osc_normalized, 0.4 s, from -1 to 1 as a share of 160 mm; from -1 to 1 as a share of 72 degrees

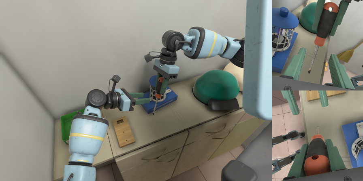R 512 -6 233, -13 34 -93, 97 -15 -19, 31. L 523 76 219, -19 -91 -36, -97 10 24, 44. Base. Camera 176 323 690, 61 -37 -71, -57 -82 -6

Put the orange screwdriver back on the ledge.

[0.015, 0.196, 0.005, 0.044, 0.030, -0.007, 0.99, 0.000, 0.000, 0.000, 0.000, 0.000, 0.000, 0.21, 0.000, 0.000, 0.000]
